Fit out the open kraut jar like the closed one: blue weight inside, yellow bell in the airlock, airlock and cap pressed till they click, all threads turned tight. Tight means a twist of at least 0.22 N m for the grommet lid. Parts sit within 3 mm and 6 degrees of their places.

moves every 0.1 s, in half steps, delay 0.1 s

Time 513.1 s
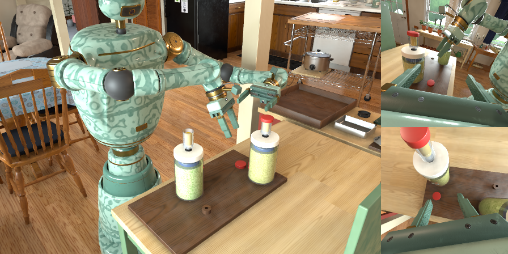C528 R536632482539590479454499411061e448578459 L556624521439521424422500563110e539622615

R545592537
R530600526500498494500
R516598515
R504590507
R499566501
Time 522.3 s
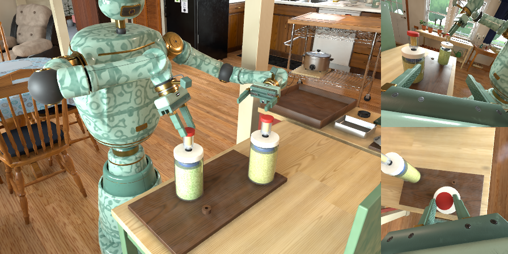C528 R497613451540589478452500412040e408569435 L556624521439521424422500563110e539622615

hold
R500498500500500500522
hold
hold
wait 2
R499492501
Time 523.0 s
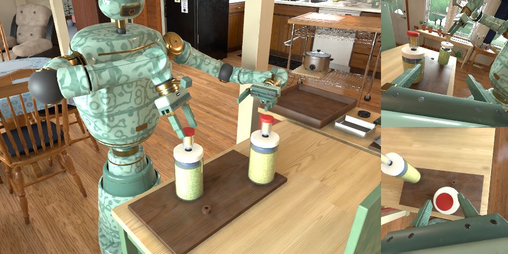C528 R497613451540589478452500412062e408569435 L556624521439521424422500563110e539622615

R496480502
R491462497499498499500
R484444493
R464438483
R440442470
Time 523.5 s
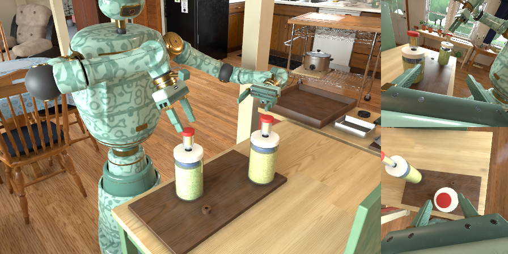C528 R495606451541588478453500412062e406566435 L556624521439521424422500563110e539622614

R427452464
R430460466
R447470475
R466480484
R483490492
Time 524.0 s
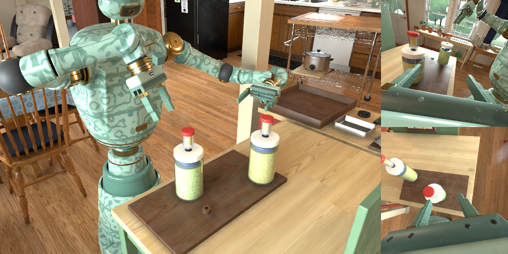C528 R479594443542588478453500412062e389562434 L555624521439521424422500563110e539622614

hold
R497498500500502500500
hold
hold
hold
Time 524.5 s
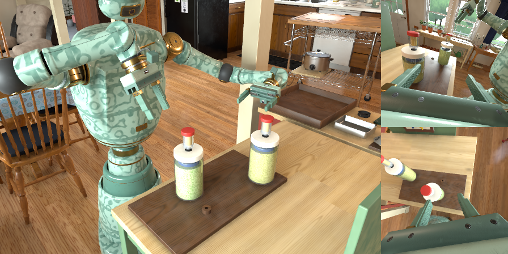C528 R477592442541588478453500412062e387562434 L556624521439521424422500563110e539622614

hold
hold
hold
hold
hold
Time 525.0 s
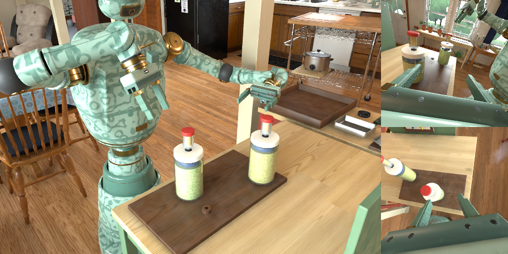C528 R477592442541588478453500412062e387562434 L556624521439521424422500563110e539622614

hold
hold
hold
hold
hold
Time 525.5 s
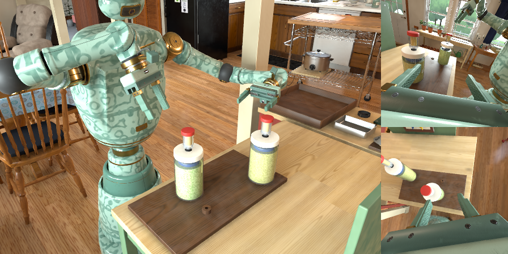C528 R477592442541588478453500412062e387562434 L556624521439521424422500563110e539622614

done
